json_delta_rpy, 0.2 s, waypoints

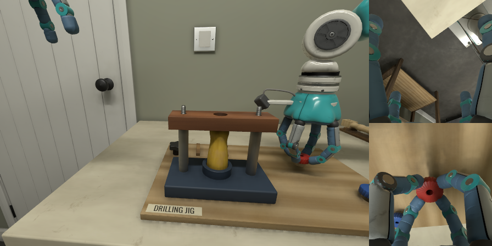R 461 -257 53, 0 -1 -100, 49 -87 1, 24, tips 0 -20 121, 19 0 121, 0 18 121, -19 0 121. L 408 196 270, 0 0 -100, 0 -100 0, 126, tips 0 73 123, 73 0 123, 0 -73 123, -73 0 123. Base. Camera 171 -5 215, 95 -5 -30, -5 -100 0

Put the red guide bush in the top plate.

{"right": {"position": {"x": 0.3, "y": 6.1, "z": 48.6}, "rotation": {"roll": -0.1, "pitch": 0.1, "yaw": -0.1}, "grip": 0.08, "thumb": {"thumb_x": 0.0, "thumb_y": 21.8, "thumb_z": -12.8}, "index": {"index_x": -31.9, "index_y": 0.0, "index_z": -21.9}, "middle": {"middle_x": 0.0, "middle_y": -31.6, "middle_z": -22.4}, "ring": {"ring_x": 31.9, "ring_y": 0.0, "ring_z": -22.1}}, "left": {"position": {"x": -0.5, "y": 0.2, "z": 0.3}, "rotation": {"roll": 0.0, "pitch": -0.1, "yaw": 0.0}}, "base": {"forward": -0.3, "left": 0.0, "turn_left": 0.0}}
